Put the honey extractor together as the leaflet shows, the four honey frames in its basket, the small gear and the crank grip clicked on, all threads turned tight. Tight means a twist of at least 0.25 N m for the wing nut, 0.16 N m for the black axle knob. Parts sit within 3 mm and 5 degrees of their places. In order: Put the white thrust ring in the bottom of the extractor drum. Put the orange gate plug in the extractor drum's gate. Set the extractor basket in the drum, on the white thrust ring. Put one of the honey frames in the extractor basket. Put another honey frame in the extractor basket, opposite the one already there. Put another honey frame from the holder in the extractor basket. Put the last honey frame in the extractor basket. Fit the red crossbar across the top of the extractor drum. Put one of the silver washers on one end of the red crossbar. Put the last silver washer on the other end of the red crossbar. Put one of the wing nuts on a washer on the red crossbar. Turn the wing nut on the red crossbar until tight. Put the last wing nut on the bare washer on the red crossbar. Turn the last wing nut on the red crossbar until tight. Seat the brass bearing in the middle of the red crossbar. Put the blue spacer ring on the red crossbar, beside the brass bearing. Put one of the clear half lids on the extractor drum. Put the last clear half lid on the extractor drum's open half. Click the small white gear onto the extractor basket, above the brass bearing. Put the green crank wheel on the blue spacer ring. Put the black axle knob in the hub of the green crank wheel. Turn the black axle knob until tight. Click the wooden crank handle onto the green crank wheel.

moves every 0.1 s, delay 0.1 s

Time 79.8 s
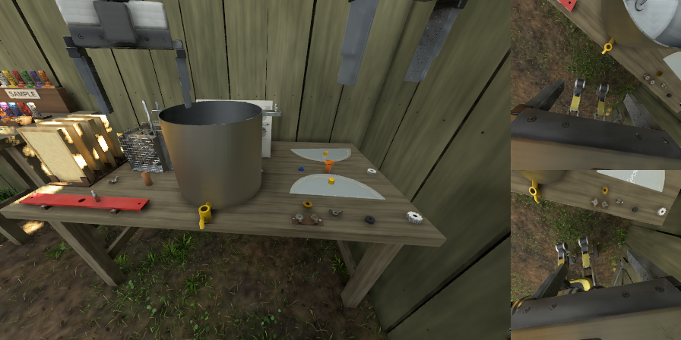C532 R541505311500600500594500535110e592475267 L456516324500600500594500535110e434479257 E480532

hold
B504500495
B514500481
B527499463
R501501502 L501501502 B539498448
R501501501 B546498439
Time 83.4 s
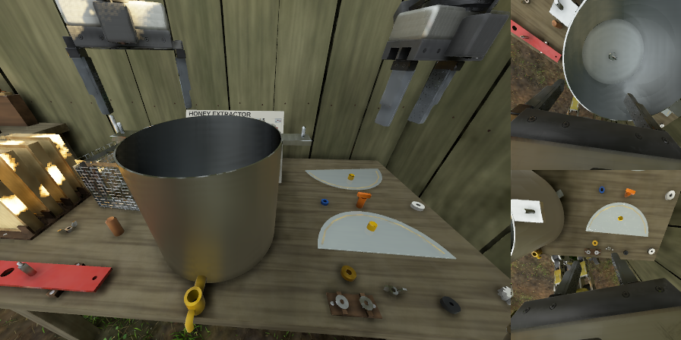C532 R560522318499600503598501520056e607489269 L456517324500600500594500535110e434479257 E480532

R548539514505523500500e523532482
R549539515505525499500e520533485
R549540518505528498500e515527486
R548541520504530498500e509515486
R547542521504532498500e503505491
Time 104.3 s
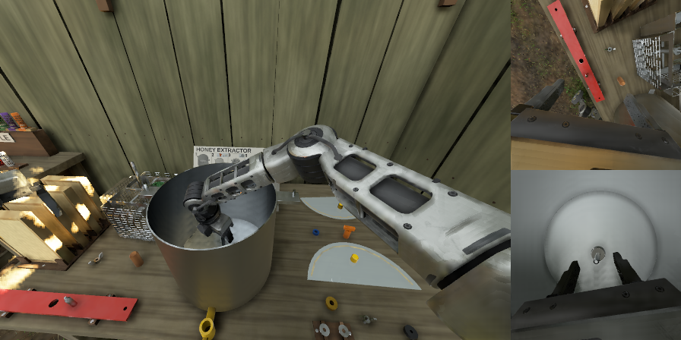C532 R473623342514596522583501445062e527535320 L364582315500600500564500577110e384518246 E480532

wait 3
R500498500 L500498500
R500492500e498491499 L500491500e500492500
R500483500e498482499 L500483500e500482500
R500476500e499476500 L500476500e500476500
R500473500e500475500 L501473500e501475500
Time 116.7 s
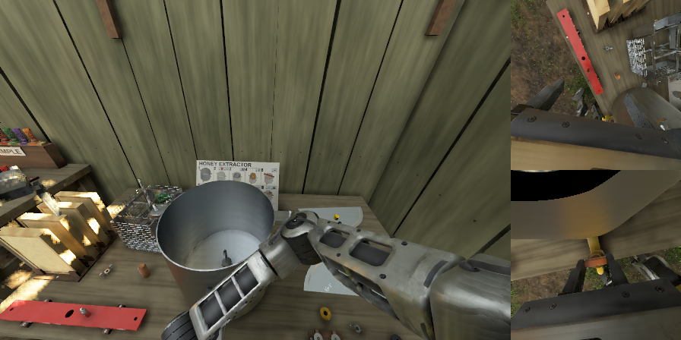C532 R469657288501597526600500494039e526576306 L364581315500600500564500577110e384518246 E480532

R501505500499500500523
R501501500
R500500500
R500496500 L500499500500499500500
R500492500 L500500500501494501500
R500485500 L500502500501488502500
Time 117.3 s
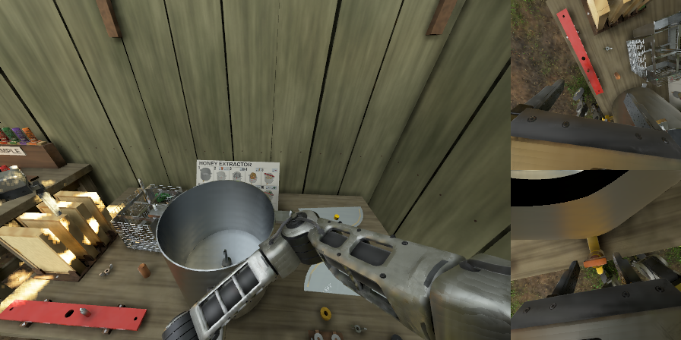C532 R469656287501597525600500494062e527576306 L364581315500600500563500577110e384518246 E480532

R500467501 L499503500502480504500
R500449500 L499502500503473506500e496501494
R501439501 L499502500503468507500
R502437502e503474514 L499502499502466507500
R504436504 L498502499501465507500e502500504
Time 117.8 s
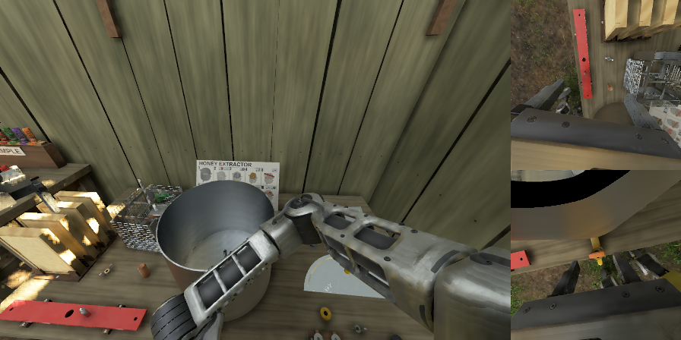C532 R469636288501597525600501494062e528566312 L364582315491600503528500596110e383518243 E480532

R506436505 L498502499500465508500
R508436507e504458514 L499502498499466507500
R511437509e505447513 L499502498499469507460
R516439513501501499500e514438513 L500502498498476505460
R522443518e525446509 L500502498498484503460e505502507
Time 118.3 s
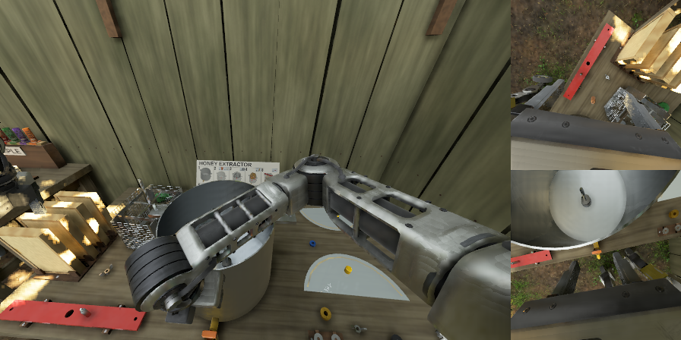C532 R473602291501597525600501494062e531546320 L363583314478597493467500594102e385517248 E480532

R531454525 L500501499499492502469
R539467532500501500500 L500500500500497501500
R547484537
R550497539
R551502539
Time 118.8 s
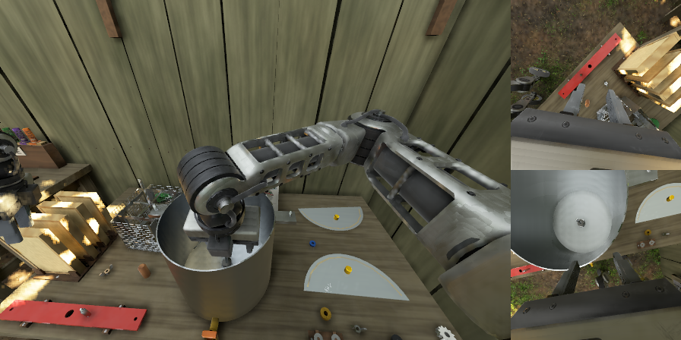C532 R491581305501597526600501493062e555529323 L363584314477596488452500588040e387518250 E480532

R552501538499500499500
R551499539499499499500
R551499540499499499500
R549498542
R548497543
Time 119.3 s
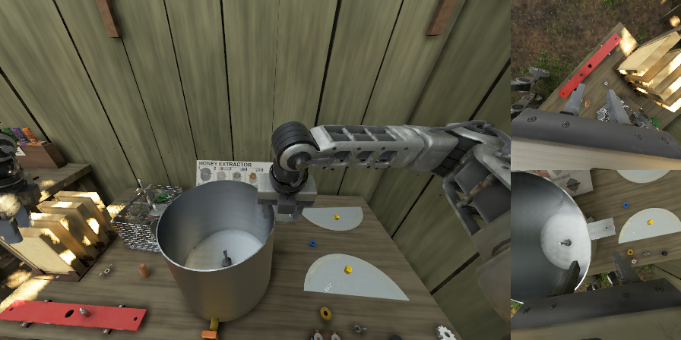C532 R518581326501597524600500494062e590532313 L363584314477597488452500588040e387518250 E480532

R545492542
R542487538
R532486529501500500500
R521488519
R510493509 L500500500
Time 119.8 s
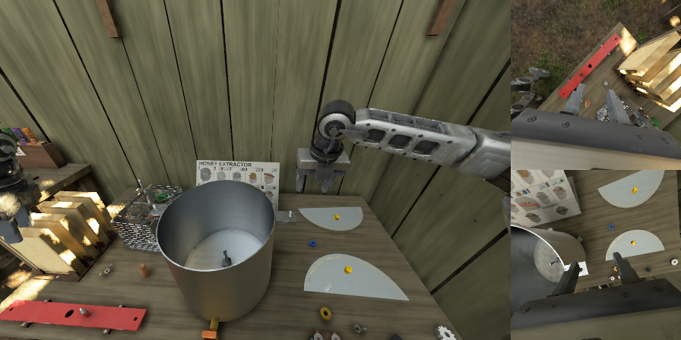C532 R541576346501597524600500494062e604532301 L363584314477597488452500588040e387518250 E480532

hold
R500500500
hold
B499500501
B493500508
B482500523
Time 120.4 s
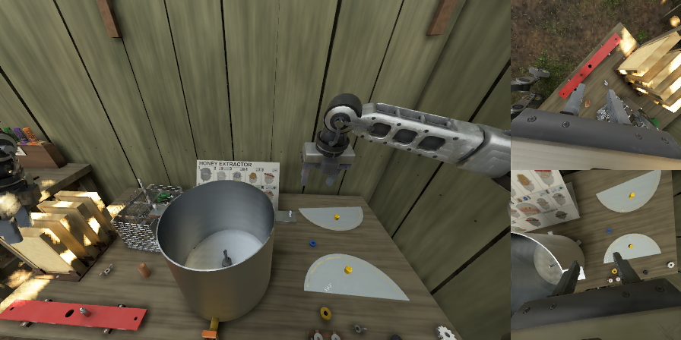C532 R544574349502597525600500494062e605532300 L363584314477596488452500588040e387518250 E480532

R499499498 B470499539
R499498498501499500500 L499499496 B459498553
R499499499 B451497563
L500499498 B446497568
L500499499 B445497570
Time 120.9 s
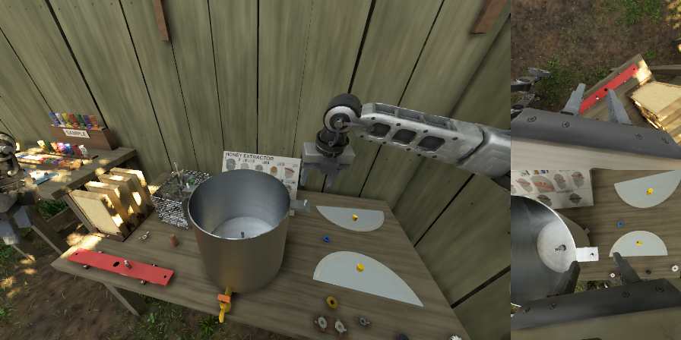C532 R543574349501597525600500495062e606532301 L363584313477597488452500588040e387518256 E480532

B448497567
B453497560
B462498549
B473498535
L501501502 B486499519
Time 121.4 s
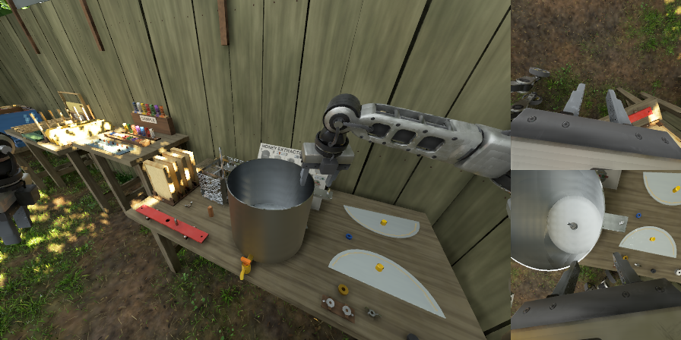C532 R543574349501597525600500494062e605532301 L363584313477597488452499588040e386518253 E480532

R501502502 L501501503 B498500508
L501501504 B510500510
R500501501 B519501522
L499501500 B528501535
R498500501 L498501499 B537502546
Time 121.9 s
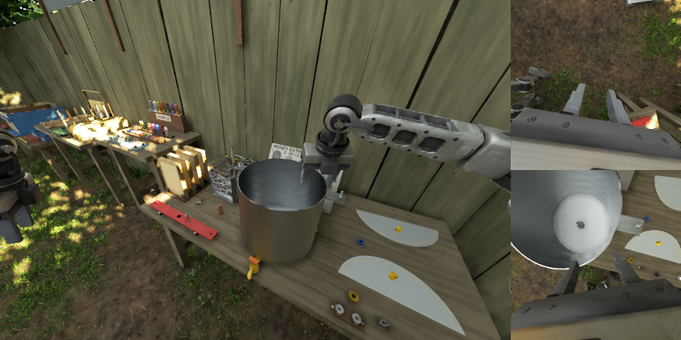C532 R543574349501597525600500495062e606532298 L363584314477596488452500588040e387518251 E480532

B544502555
L499501501 B550503563
L499501499 B555503570
B560504575
R498500500 B562505577
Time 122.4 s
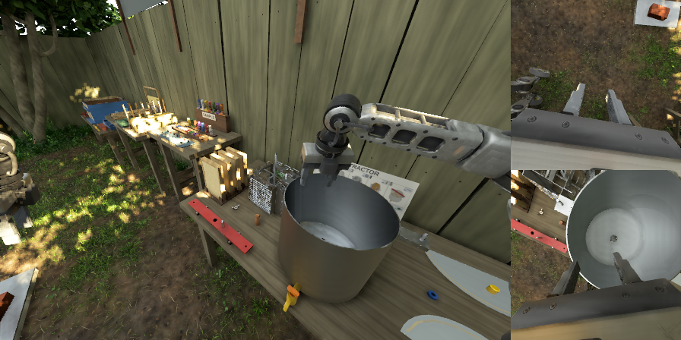C532 R543574349501597525600500495062e608532295 L363584313477597488452500588040e388518250 E480532

B562505578
B561505578
L499500499 B559504575
B556503569
L500500500 B551503563
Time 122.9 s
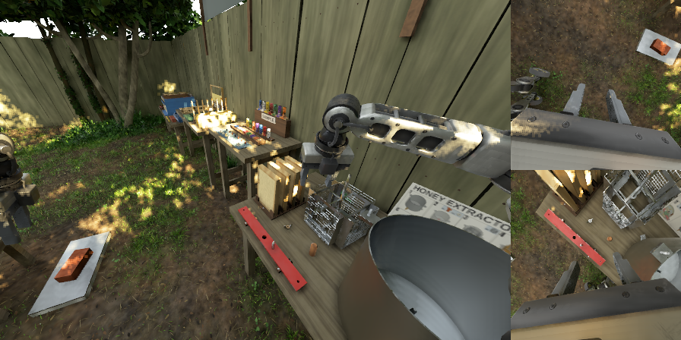C532 R543574349501597525600500494062e605532301 L363584313477597488452500588040e386518249 E480532

B544503555
R501499499 B536502546
L501499499 B527501535
L502499500 B518500523
B509500511
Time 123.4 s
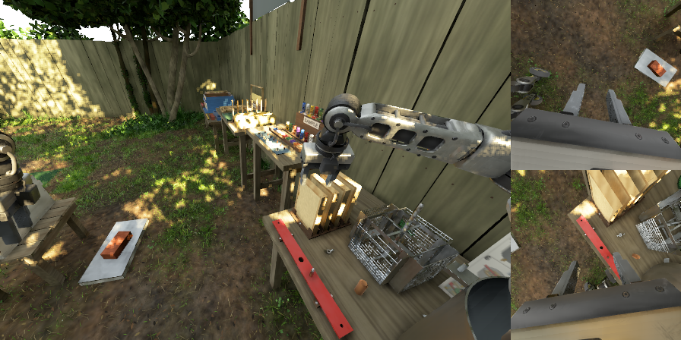C532 R543574349502597525600500494062e605532300 L363584313477597488452500588040e387518249 E480532

R502499498 L501499501 B502500501
L501499500 B500500493
B500500486
R500501501 B502500480
B503500475
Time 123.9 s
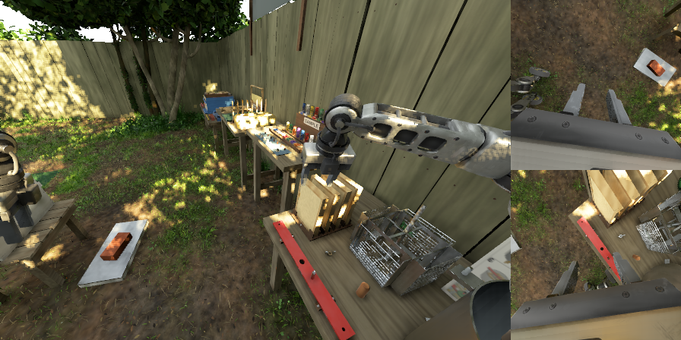C532 R544574349501597525600500494062e605532301 L363584314477597488452500588040e386518249 E480532

R501500500500501500500 L501500501 B503500469
R501500500 B503500463
B504499457
B505499452
L500500501 B505500447
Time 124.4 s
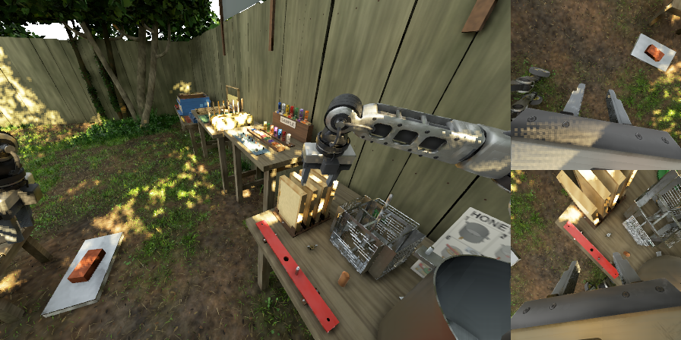C532 R544574349502597525600500494062e604532302 L364584314477597488452500588040e386518248 E480532

R501500500 B505500442
B505500437
L501500500 B505500433
L501500501500501500500 B506500430
B506499426
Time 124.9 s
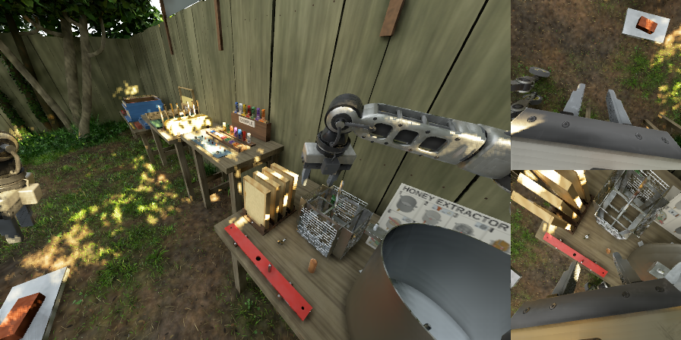C532 R544574349502597525600500494062e603532302 L364584314477597488452500588040e386518247 E480532

B507499423
R501501500 B507499420
B507500418
L500500500 B507500416
B507500415
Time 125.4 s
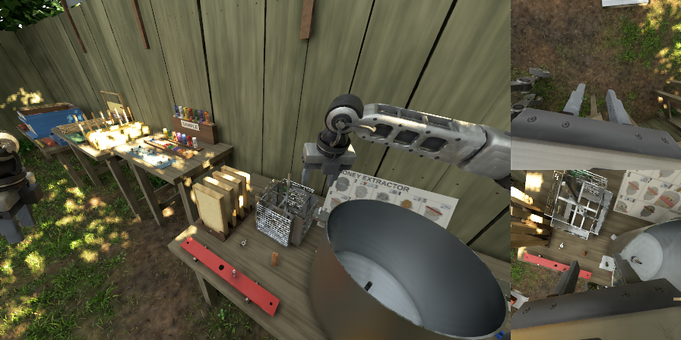C532 R544574349502597525600500494062e603532303 L364584314477597488453500588040e386518247 E480532

B507499415
B507499414
B507499414
B507500414
B507500416
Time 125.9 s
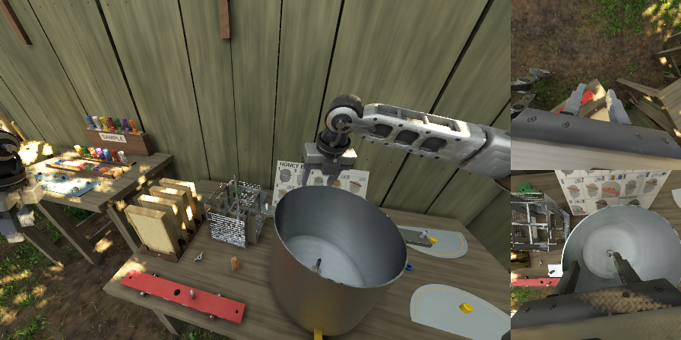C532 R544574349501597525600500494062e603532303 L364584314477597488453500588040e386518247 E480532

B507499417
B507499419
B507500421
B507500424
B506500427
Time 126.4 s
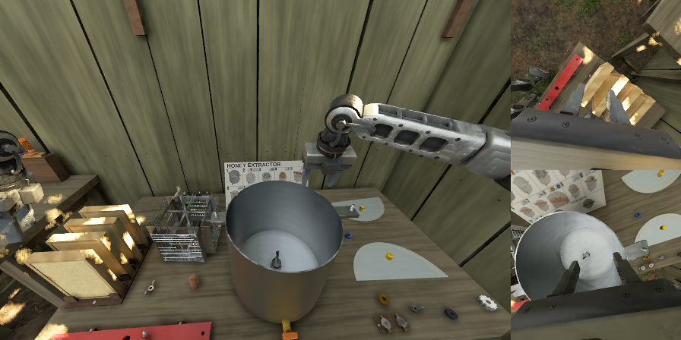C532 R544574349501597525600500494062e603532302 L364584314477596488453500588040e386518247 E480532

B506499430
B506499434
B505500439
B504500444
R499499499 L499500499 B504500448
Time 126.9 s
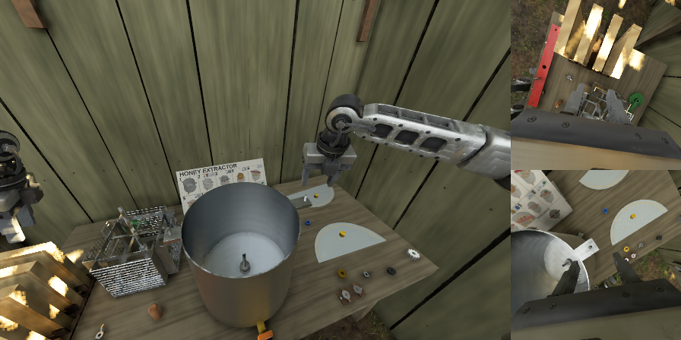C532 R544574349501597525600500494062e604532302 L364584314477596488453500588040e386518248 E480532

B504500453
B504500459
R499500500 L499500499 B503500465
B503500470
L500500499 B502500476
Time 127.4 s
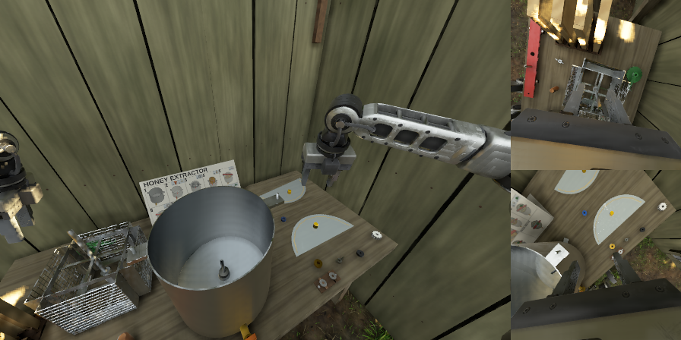C532 R544574349501597525600500494062e605532301 L364584314477596488453500588040e387518249 E480532

B502500482
R499500500e498496501 L499500499 B501500489
B500500495
hold
R500500500
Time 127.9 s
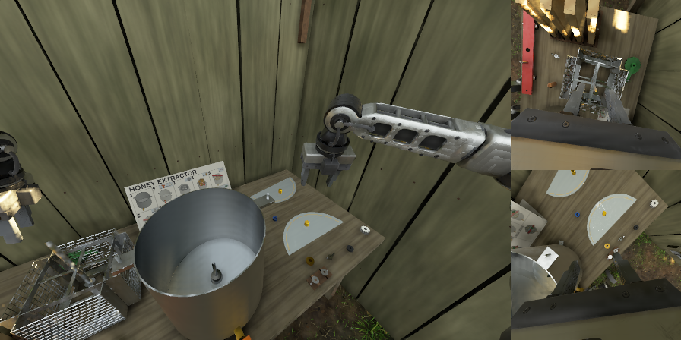C532 R544574349502597525600500494062e605531300 L363584314477597488453500588040e387518250 E480532

L500500500500499500500
hold
hold
hold
E513504
E540512
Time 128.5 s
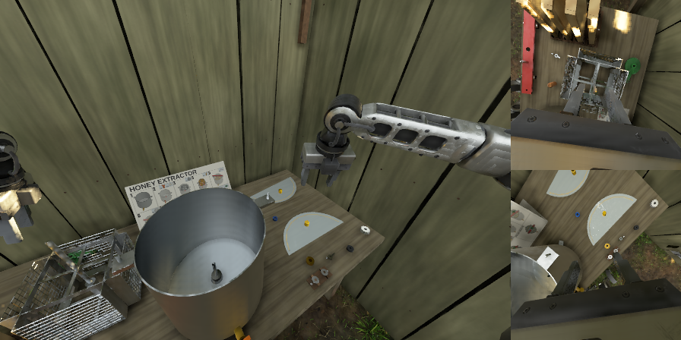C532 R544574349502597525600500493062e605531300 L364584314477597488452500588040e387518250 E480532

E575522
E606531
E624536
E625537
E610533
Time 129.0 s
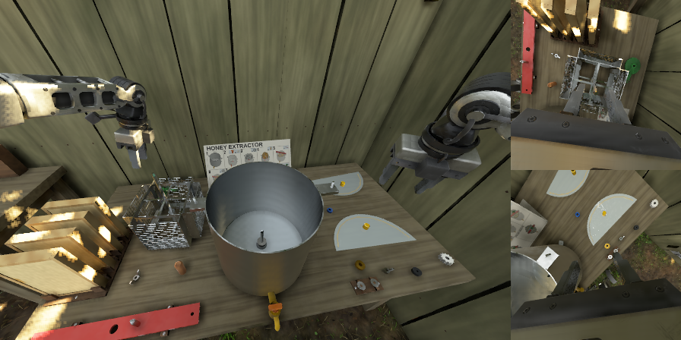C540 R593571318513597522587500450062e627528247 L416581367474597499496500600040e409515300 E506540

E580524
hold
hold
hold
hold
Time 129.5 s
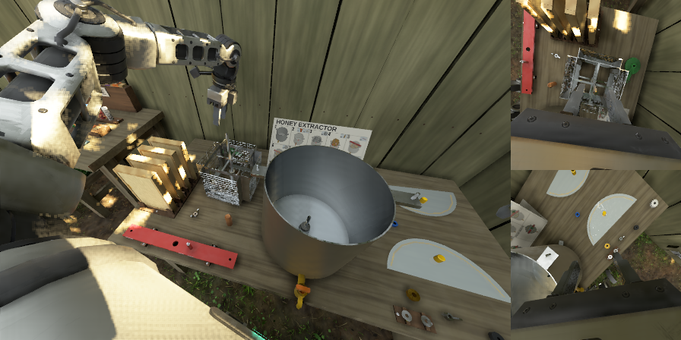C546 R618569283519597516565500424062e626526204 L468579388475597508530500595040e438513327 E526546

hold
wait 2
L501507501
L503516501500501500500
L505524501
L506527502500501500500
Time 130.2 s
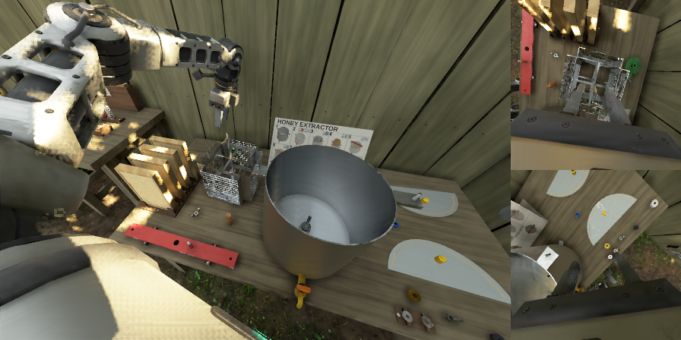C546 R618569282519597516564500423062e626526204 L469582388475597508531500595040e439514328 E526546

L505528502500501500500
L504527502500501500500
L503523501
L502519501
L501518500
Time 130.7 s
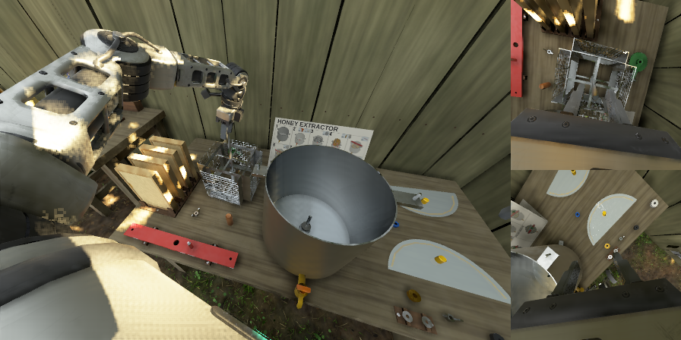C546 R618569282519597516564500423062e626526204 L471596389475597508533500595040e443522330 E526546

L500518500
L500518500
L500518500
L500517500
L499514500
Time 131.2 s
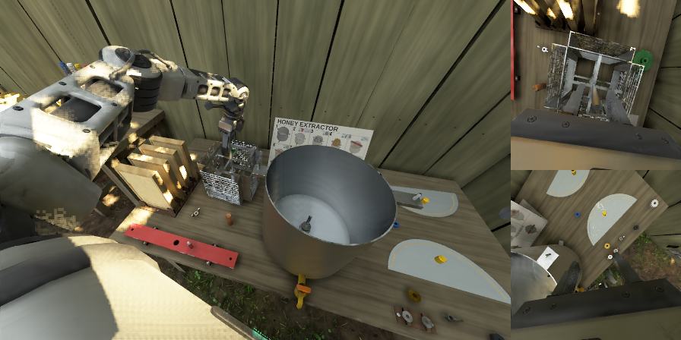C546 R618569282519597516564500423062e626526204 L472606389475597508533500595040e445527330 E526546

L500508500
hold
L500500500
L500500500500500500460
hold
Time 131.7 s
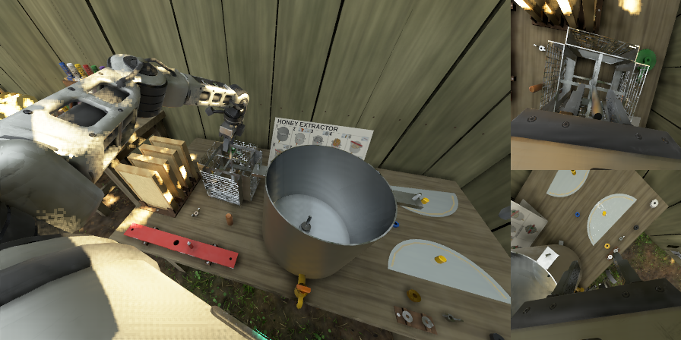C546 R618569282519597516564500423062e626526204 L472610389475597508533500595040e446529330 E526546

hold
L500500500
hold
hold
L500489500
L500477500
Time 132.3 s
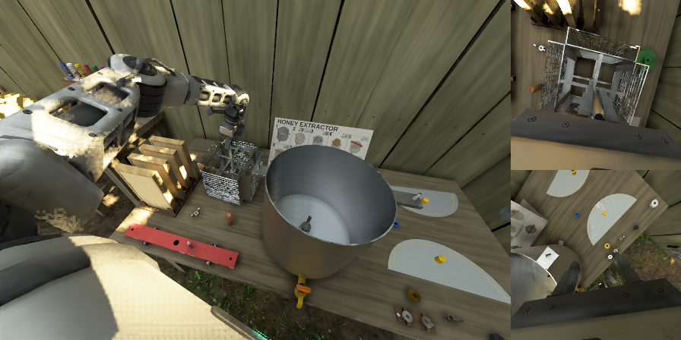C546 R618569282519597516564500423062e626526204 L472610389475597509533500595012e446529330 E526546

L500458501
L501443500
L502438499501501499500e491468496
L502440499e493469494
L500442498501501500500e494473494
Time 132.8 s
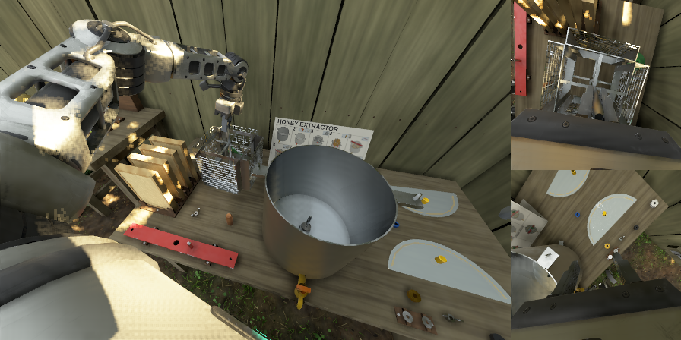C546 R618569282519597516564500423062e626526204 L472586389476597508534501594012e442518329 E526546

L500441497501502500500e496474494
L501441496501503499500e497474493
L502441496501503499500e499476492
L502441495501504500500e501477492
L502442493500505500500e502477490
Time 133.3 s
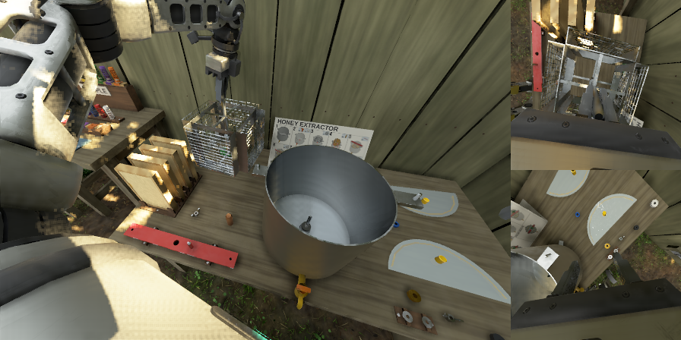C546 R618569282519597516564500423062e626526204 L472556387476597509538500593012e440505325 E526546

L503442489500508499500e500477489
L504444486501511499500e498478488
L509448480501516499500e494478487
L516454473500520499500e492480486
L526465467500525500500e492482486
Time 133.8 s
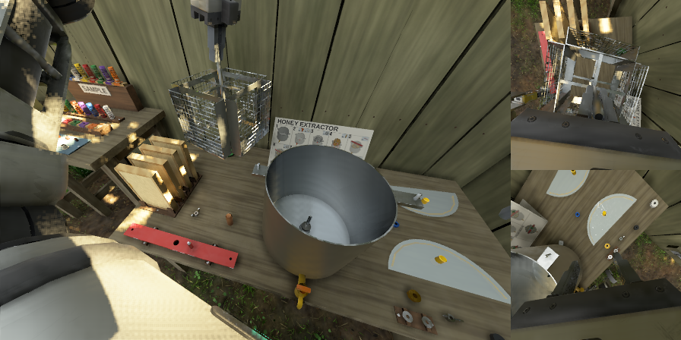C546 R618569282519597516564500423062e626526204 L475528380479597514557500582012e440493320 E526546

L534476464501529500500e494486489
L541487464501529500500e499490493
L544493465501526500500e506492495
L546497467501524501500e513493497
L547498468501523501500e518494498
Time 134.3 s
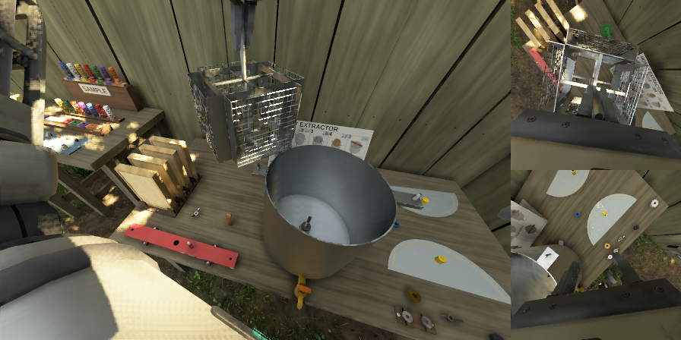C546 R618569282519597516564500423062e626526204 L495520361489596524590500543012e439486315 E526546

L548499468501521501500e522494498
L548498469501519500500e526494498
L548497470500518500500e529494497
L548497470500518500500e531495495
L548497469500516500500e534496494
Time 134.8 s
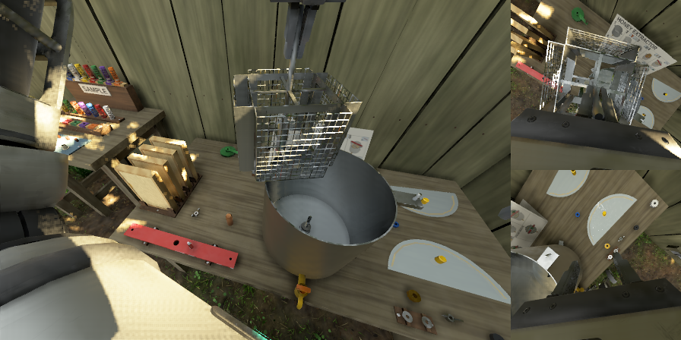C546 R618569282519597516564500423062e626526204 L520520345498596527600500506012e451483314 E526546

L548499470500515500500e535498493
L547503470499515500500e536500493
L544510472499513500500e534504494
L534524478499510500500e525508498
L522537485500506500500e515512504
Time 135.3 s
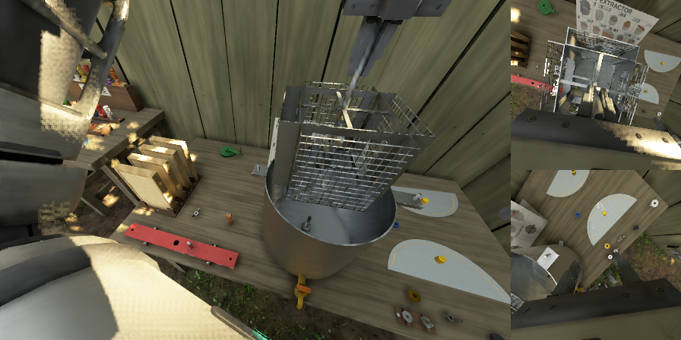C546 R618569282519597516564500423062e626526204 L546525330506597525598500479012e470484312 E526546

L509547493500503501500e507516509
L502551498e502517511
L498553500e501519512
L498552500e503519511
L499552499e505520509
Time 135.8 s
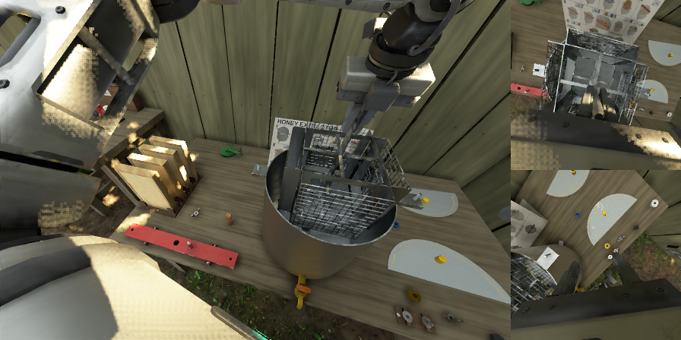C546 R618569282519597516564500423062e626526204 L550552327507596526597500475012e474492316 E526546

L499549499e506520508
L499538498e506517506
L499524499e504510503
L499510499
L499501499
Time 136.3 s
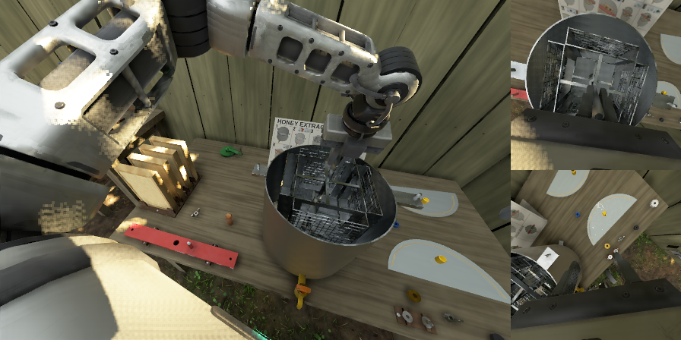C546 R618569282519597516564500423062e626526204 L550574327506597525597500475012e476502320 E526546

L500497499
hold
L500498499
L500505500
L501512500
L501513500
L500511499
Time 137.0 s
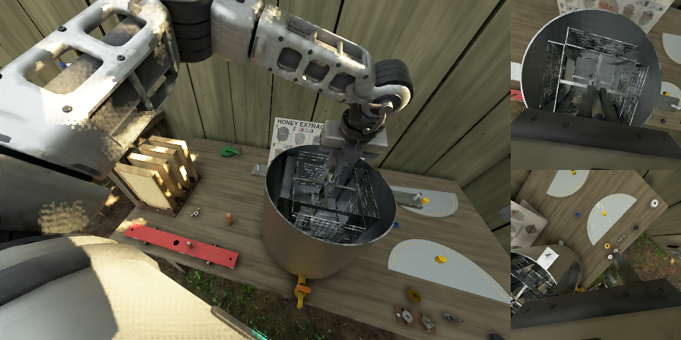C546 R618569282519597516564500423062e626526204 L550578327506597525597500475012e477504321 E526546

L500509499
L499508499
L500504499
hold
hold
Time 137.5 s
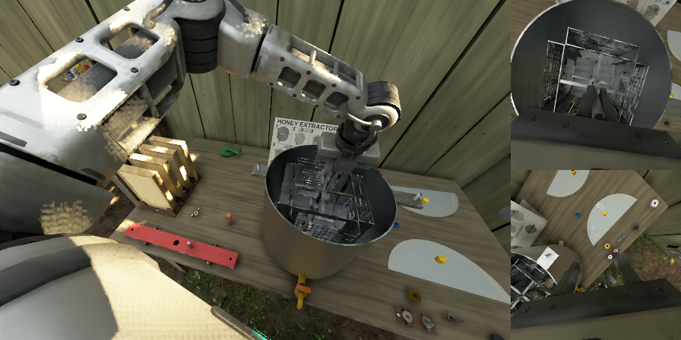C546 R618569282519597516564500423062e626526204 L550584327506597525597501475012e479507321 E526546

hold
hold
L499496500500500499500
hold
L499496499
hold
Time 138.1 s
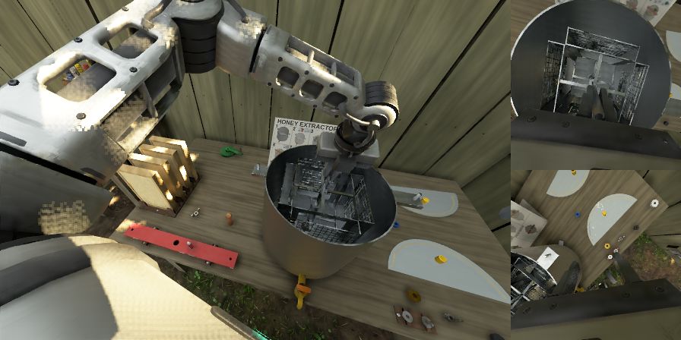C546 R618569282519597516564500423062e626526204 L550584327507597525597499475012e478507322 E526546

hold
hold
L500503500
L500510500
L500516499
L500517499
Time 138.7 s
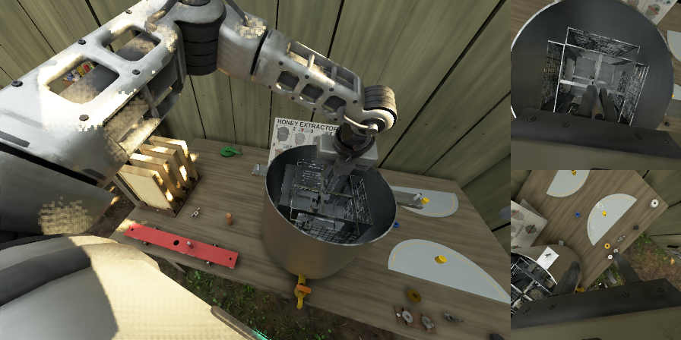C546 R618569282519597516564500423062e626526204 L550586327507597525597500475012e479508322 E526546

L500517499
L500517499
L500516499
L500513499
L500508499
